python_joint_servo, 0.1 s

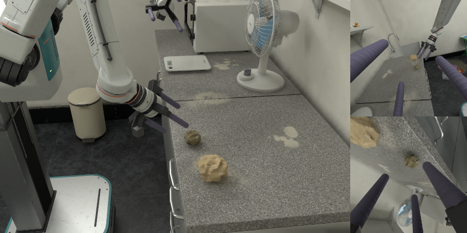R joints 150 -15 -33 136 130 -64 -14, 554 -328 110, 68 23 -70, -72 -1 -70, 86. L joints 143 46 32 111 61 -54 71, 577 35 325, 10 -99 -7, -99 -9 -8, 116. Torso joints 724. Camera 467 -1109 657, 9 82 -56, 99 -11 0
right.servo_j([2.623, -0.262, -0.577, 2.374, 2.266, -1.117, -0.242])
right.gripper.move(0.086)
left.servo_j([2.497, 0.795, 0.562, 1.938, 1.068, -0.937, 1.240])
left.gripper.move(0.116)
torso.move(0.724)

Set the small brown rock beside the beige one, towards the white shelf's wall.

right.servo_j([2.601, -0.259, -0.486, 2.328, 2.290, -0.966, -0.387])
